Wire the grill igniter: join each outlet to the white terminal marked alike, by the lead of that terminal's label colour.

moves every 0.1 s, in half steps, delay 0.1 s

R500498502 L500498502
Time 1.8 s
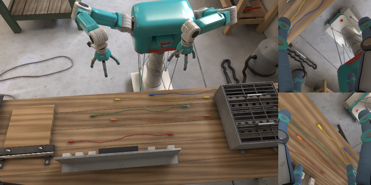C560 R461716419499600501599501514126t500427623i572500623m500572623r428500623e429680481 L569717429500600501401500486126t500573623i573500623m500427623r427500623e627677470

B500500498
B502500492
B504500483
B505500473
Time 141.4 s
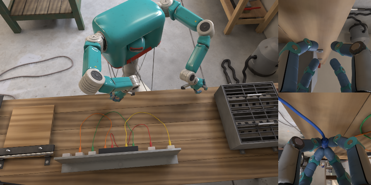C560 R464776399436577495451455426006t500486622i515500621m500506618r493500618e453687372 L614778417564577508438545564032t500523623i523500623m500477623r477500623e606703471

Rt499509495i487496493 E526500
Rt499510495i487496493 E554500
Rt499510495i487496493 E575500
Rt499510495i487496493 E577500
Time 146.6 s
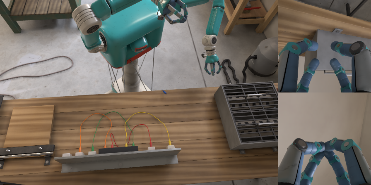C560 R554632412569516430558430541000t500493619i507500619m500505618r494500618e455637415 L632764438526576441543546578032t500523623i523500623m500477623r477500623e628683529

R581478477495482496500i505500503
R547490487m500506503
Rt500498501
hold
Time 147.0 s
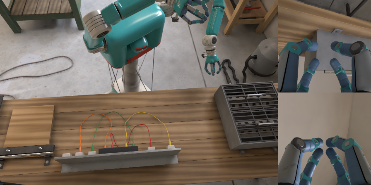C560 R570628408578513439551430550013t500487623i513500623m500513623r487500623e464640413 L632764438526576441543546578032t500523623i523500623m500477623r477500623e628683529

hold
hold
hold
hold
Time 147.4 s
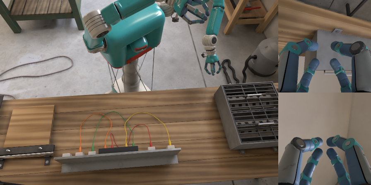C560 R570628408578512439551430551015t500486623i514500623m500514623r486500623e464640413 L632764438526576441543546578032t500523623i523500623m500477623r477500623e628683529

hold
hold
E500502
E501518
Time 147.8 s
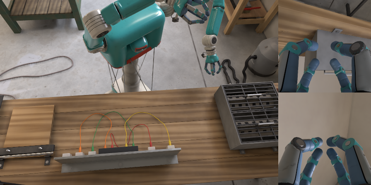C560 R569628408578512439551430551015t500486623i514500623m500514623r486500623e464640413 L632764438526576441543546578032t500523623i523500623m500477623r477500623e628683529

E503547
E505582
E507610
E508624
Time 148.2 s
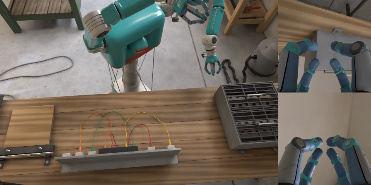C560 R569628408578512439551430551015t500486623i514500623m500514623r486500623e464640413 L632764438526576441543546578032t500523623i523500623m500477623r477500623e628683529

E507620
E506599
E504564
hold
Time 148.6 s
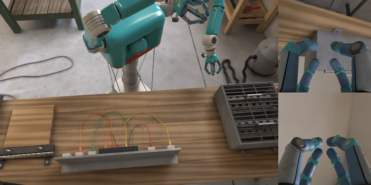C560 R569628408578512439551430551015t500486623i514500623m500514623r486500623e464640413 L632764438526576441543546578032t500523623i523500623m500477623r477500623e628683529

hold
hold
hold
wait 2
R490504498502502501500t500497500i503500500m500502500r497500500
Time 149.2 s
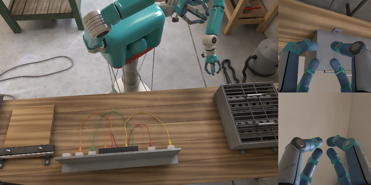C560 R569628408578512439551430551015t500486623i514500623m500514623r486500623e464640413 L632764438526576441543546578032t500523623i523500623m500477623r477500623e628683529

R479512492503506504500t500489500i511500500m500511500r489500500
R461524484506512507500t500489500i512500500m500511500r489500500
R446534479509516509500
R433544473511520510500t500496500i505500500m500505500
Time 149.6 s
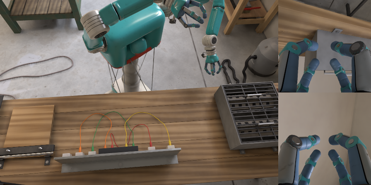C560 R565631406575516435555430546029t500478623i521500623m500521623r479500623e461640412 L632764438526576441543546578032t500523623i523500623m500477623r477500623e628683529

R425552467512524512500
R421556465514526513500r499500500
R421556467515528511500
R420554469515530510500
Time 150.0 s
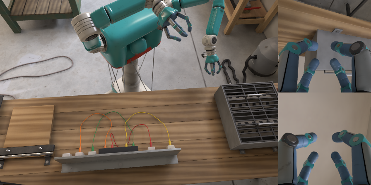C560 R549643399561527426567432530038t500474623i526500623m500525623r475500623e452640408 L632764438526576441543546578032t500523623i523500623m500477623r477500623e628683529

R422554469515532510500
R423554470515532510500e469502494
R423554470516532508500e469504494
R424552473516532508500e471508491
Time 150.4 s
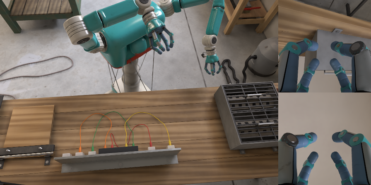C560 R532656391541540418576435506038t500474623i526500623m500526623r475500623e444641405 L632764438526576441543546578032t500523623i523500623m500477623r477500623e628683529

R426552474517534506500e477510489
R428550475517534506500e477510487
R429550477516532503500e474512485
R429550477517532501500
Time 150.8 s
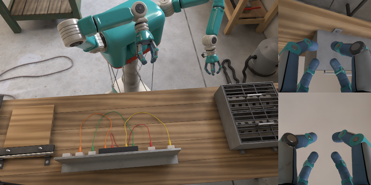C560 R515668385518552416576439479038t500474623i526500623m500526623r475500623e438643403 L632764438526576441543546578032t500523623i523500623m500477623r477500623e628683529

R428550479517534501500
R430548480517534501500
R431548483515534501500
R430548484516534499500e465518490
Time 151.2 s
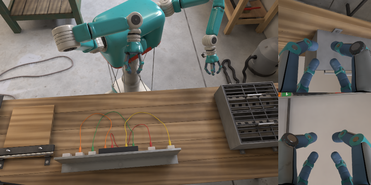C560 R499679380497562421568444453038t500474623i526500623m500526623r475500623e432647399 L632764438526576441543546578032t500523623i523500623m500477623r477500623e628683529

R432546485515532496500e460512501
R431546487515532496500e458514500
R433546488515534496500e460522492
R433546488515534496500e459530487
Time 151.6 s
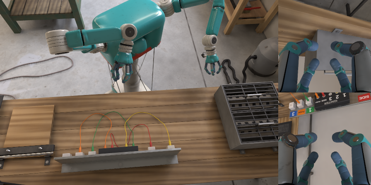C560 R483691377480571432553449432038t500474623i526500623m500526623r475500623e423651398 L632764438526576441543546578032t500523623i523500623m500477623r477500623e628683529

R432546490513534495500e455534487
R431546492512534493500e451536490
R431546492512534493500
R433546492513534491500
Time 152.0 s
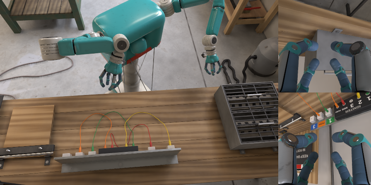C560 R468702375468578447531455416038t500474623i526500623m500526623r475500623e414658395 L632764438526576441543546578032t500523623i523500623m500477623r477500623e628683529

R432544494511534490500
R432544494511532492500
R431544496509532491500
R433544497508534488500
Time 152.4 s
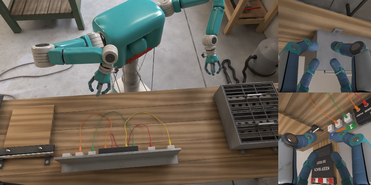C560 R453712374462585463505462408038t500474623i526500623m500526623r475500623e401669395 L632764438526576441543546578032t500523623i523500623m500477623r477500623e628683529

R433544497508534488500
R432544499508534488500
R434542500508534488500
R434542500506534487500
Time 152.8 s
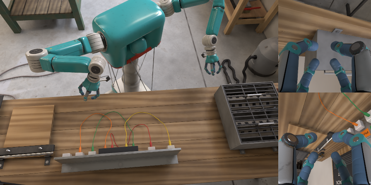C560 R439723373463590478478469407038t500474623i526500623m500526623r475500623e388682399 L632764438526576441543546578032t500523623i523500623m500477623r477500623e628683529

R434544500504534486500
R433544501504534486500
R433542501503532488500e460542556
R440536500502528490500e467524555
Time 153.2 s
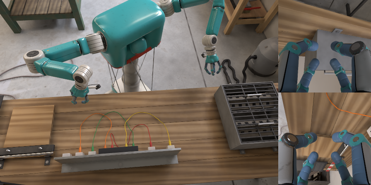C560 R425733374468594491452476415038t500474623i526500623m500526623r475500623e377696409 L632764438526576441543546578032t500523623i523500623m500477623r477500623e628683529

R451530501500524491500e476508551
R466522502499518493500e485502537
R478512500500512496500e492498523
R489504499501506498500
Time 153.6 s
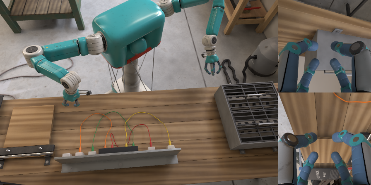C560 R414741374474597498436481425038t500474623i526500623m500526623r475500623e372699420 L632764438526576441543546578032t500523623i523500623m500477623r477500623e628683529

hold
R499498502
hold
B499500500
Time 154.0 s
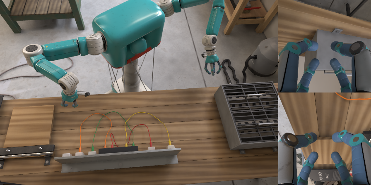C560 R413741374475597499434482427038t500474623i526500623m500526623r475500623e371699421 L632764438526576441543546578032t500523623i523500623m500477623r477500623e628683529

B492500501
B479500504
B465500507
B454500510
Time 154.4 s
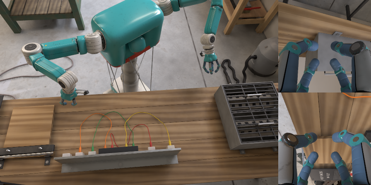C560 R410741378474597499434482427038t500474623i526500623m500526623r475500623e369699424 L629764443526577441542546578032t500523623i523500623m500477623r477500623e626683533

B446500512
B444500513
B446500513
B453500513
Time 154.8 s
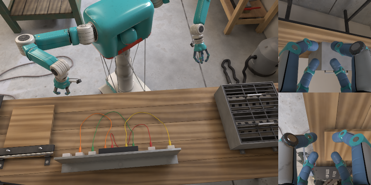C560 R398741395475597498436482425038t500474623i526500623m500526623r475500623e357699439 L615764465527576442541546579032t500523623i523500623m500477623r477500623e611683553

B463500511
B477500509
B490500508
B496500513
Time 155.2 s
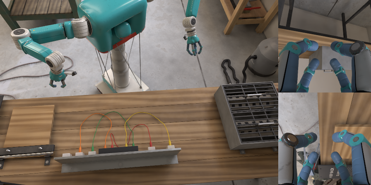C560 R392741405475597497438482424038t500474623i526500623m500526623r475500623e349699449 L608763479529576442539546580032t500523623i523500623m500477623r477500623e601683568

B493500523
R498498504 L497494505 B489500536
L495492509 B486501548
R502498501 B483502561
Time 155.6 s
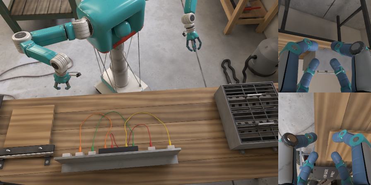C560 R399741401475597496443482420038t500474623i526500623m500526623r475500623e351699443 L608763492533576444533546583032t500523623i523500623m500477623r477500623e595683579

L503502499 B481502573
L500498503 B479502583
R497498500 L498496503 B478503587
B478505592
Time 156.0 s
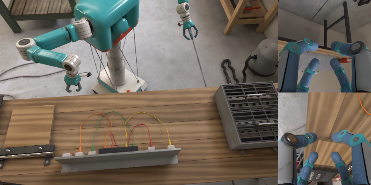C560 R415741397476597492457482411038t500474623i526500623m500526623r475500623e360699431 L606764521542576451519546587032t500523623i523500623m500477623r477500623e579683604

L501498501 B479505595
R503498500 B480506593
R500498500 B482508584
B484509572
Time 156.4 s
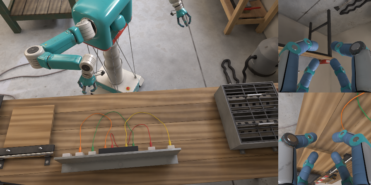C560 R436741395478597487475482405038t500474623i526500623m500526623r475500623e376698418 L599764554550576460502546589032t500523623i523500623m500477623r477500623e556683630

B488510560
R499498498 L501498497 B492511543
R499498498
hold
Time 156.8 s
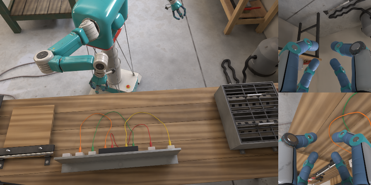C560 R451741395480597485488482402038t500474623i526500623m500526623r475500623e389698410 L593764573555576466491546588032t500523623i523500623m500477623r477500623e539683645

R495498498 L500498496
hold
L498496501
hold
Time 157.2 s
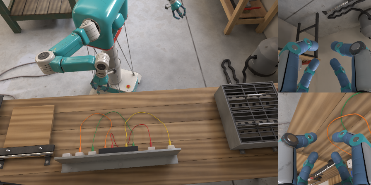C560 R452741395480597485488482402038t500474623i526500623m500526623r475500623e391699409 L593764574555576467490546588032t500523623i523500623m500477623r477500623e538683645

hold
hold
R509500509500498500500 B500500500
R522502520502494499500e517478493
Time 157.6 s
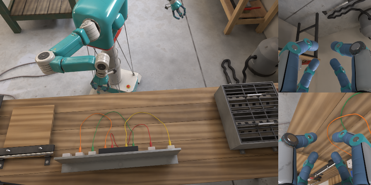C560 R452741395480597485489482402038t500474623i526500623m500526623r475500623e391699409 L593764574555576467490546588032t500523623i523500623m500477623r477500623e538683646

R544504533502490499500
R553506546501486497500
R567508559503484496500
R583512566505482497500
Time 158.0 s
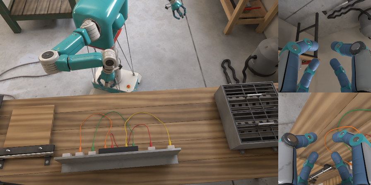C560 R462743403483597484497483402038t500474623i526500623m500526623r475500623e398694405 L593764574555576467490546588032t500523623i523500623m500477623r477500623e538683646

R586514569505480497500
R582518569503480496500
R574526571503480496500
R569536569504480495500
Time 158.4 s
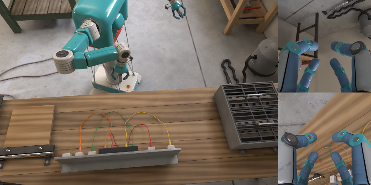C560 R480747417486598484511485402038t500474623i526500623m500526623r475500623e418685400 L593764574555576467490546588032t500523623i523500623m500477623r477500623e538683646

R561550569504482495500e601480501
R554560568503482498500
R550566568503482498500
R546570566505482497500
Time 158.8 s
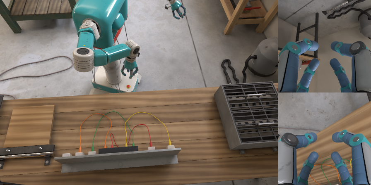C560 R494759433490598484525487404038t500474623i526500623m500526623r475500623e442681400 L593764574555576467490546588032t500523623i523500623m500477623r477500623e538683646

R540574560504482495500
R529578552503484496500
R511586540503486498500e571542516
R498594529503486498500e558548513
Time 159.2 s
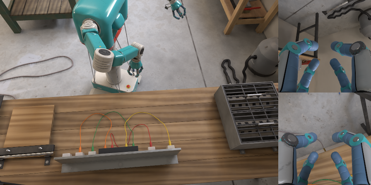C560 R502776445493599486536489407038t500474623i526500623m500526623r475500623e463687403 L593764574555576467490546588032t500523623i523500623m500477623r477500623e538683646

R485600518503486498500
R475602509502488499500
R470602508502488499500
R467604507502488499500
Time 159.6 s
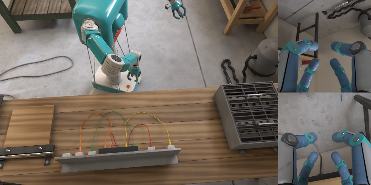C560 R498799448495599487545491411038t500474623i526500623m500526623r475500623e474699405 L593764574555576467490546588032t500523623i523500623m500477623r477500623e538683646

R463602503503490496500
R458598498503490496500e501572502
R451594495502490499500
R446592494502490499500
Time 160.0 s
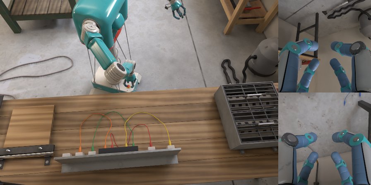C560 R490821449497599489552492415038t500474623i526500623m500526623r475500623e476716405 L593764574555576467490546588032t500523623i523500623m500477623r477500623e538683646

R443592493502492499500
R443590493502492499500
R449580492500492500500
R457568492500494500500
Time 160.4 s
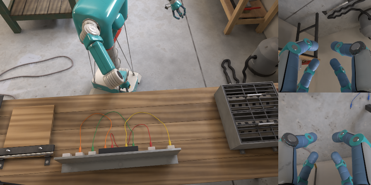C560 R478842447498599490558493419038t500474623i526500623m500526623r475500623e471733406 L593764574555576467490546588032t500523623i523500623m500477623r477500623e538683646

R470548496502496499500
R480530497
R490512499500498500500
hold
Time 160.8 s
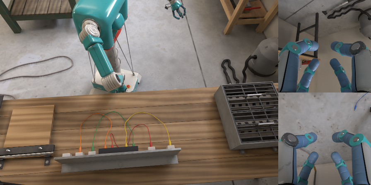C560 R472852446498600490560493420038t500474623i526500623m500526623r475500623e467742407 L593764574555576467490546588032t500523623i523500623m500477623r477500623e538683646

hold
hold
Re477508492
Re448522485
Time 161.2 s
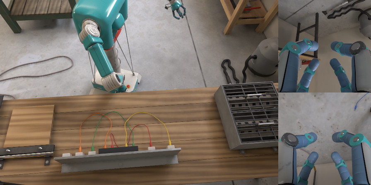C560 R473852446498599490560493421038t500474623i526500623m500526623r475500623e467742407 L593764574555576467490546588032t500523623i523500623m500477623r477500623e538683646

Re432528485
Re432530490
Re433530494
Re434532500
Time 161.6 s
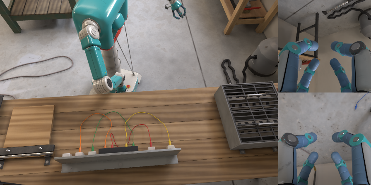C560 R472852446498600490560493420038t500474623i526500623m500526623r475500623e454747404 L593764574555576467490546588032t500523623i523500623m500477623r477500623e538683646

R499498498e436530504
Re436532508
R497498499e436534513
Re438534516
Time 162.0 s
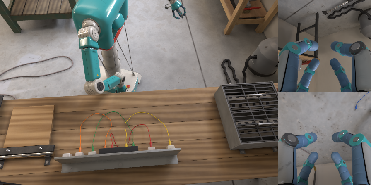C560 R472852446498600490560493421038t500474623i526500623m500526623r475500623e440754405 L593764574555576467490546588032t500523623i523500623m500477623r477500623e538683646

Re439536523
Re439536527
Re441538533
R499498498e444538538
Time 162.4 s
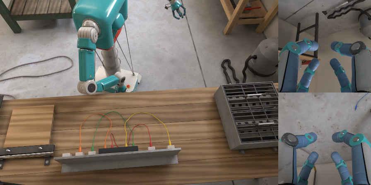C560 R472852446498600491560494421038t500474623i526500623m500526623r475500623e427762409 L593764574555576467490546588032t500523623i523500623m500477623r477500623e538683646

Re445538545
R498498501e446540551
R498498501e449540556
Re455540562
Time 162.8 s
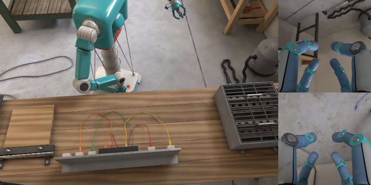C560 R472852446498600491560493421038t500474623i526500623m500526623r475500623e415770419 L593764574555576467490546588032t500523623i523500623m500477623r477500623e538683646

R497498499e458540569
Re463538573
Re473532570
R498500501498502501500
